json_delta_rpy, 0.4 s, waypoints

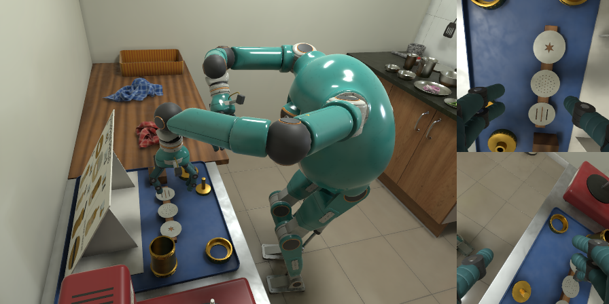R 387 215 231, -21 59 -78, 67 67 33, 90, tips 0 -55 146, 12 53 147, -12 53 147. L 545 302 133, -2 -1 -100, 97 24 -2, 67, tips 0 45 145, 12 -40 147, -12 -40 147. Camera 463 943 737, -8 -80 -59, -100 5 7

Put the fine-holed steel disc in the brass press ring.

{"right": {"position": {"x": 8.8, "y": 69.2, "z": -81.5}, "rotation": {"roll": 13.0, "pitch": 13.6, "yaw": -15.9}, "grip": 0.73, "thumb": {"thumb_x": 0.0, "thumb_y": -0.8, "thumb_z": -0.2}, "index": {"index_x": 0.0, "index_y": 0.9, "index_z": -0.1}, "middle": {"middle_x": 0.0, "middle_y": 0.9, "middle_z": -0.1}}, "left": {"position": {"x": 19.5, "y": 0.7, "z": -49.3}, "rotation": {"roll": 0.0, "pitch": -0.2, "yaw": -0.1}, "grip": 0.54, "thumb": {"thumb_x": 0.0, "thumb_y": -1.2, "thumb_z": -0.6}, "index": {"index_x": 0.0, "index_y": -2.3, "index_z": -0.1}, "middle": {"middle_x": 0.0, "middle_y": -2.3, "middle_z": -0.1}}}
